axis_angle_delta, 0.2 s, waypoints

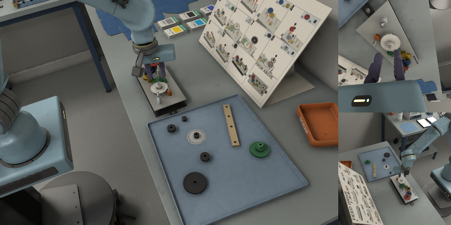R 515 -64 104, 1 0 -100, -94 34 -1, 28. Base. Camera 396 -674 589, 16 67 -73, 92 -36 -12

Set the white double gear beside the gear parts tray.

position: 0.1 0.4 -1.5; rotation: 0.19 -0.24 -0.95 0.2
base: 0.0 0.0 0.0
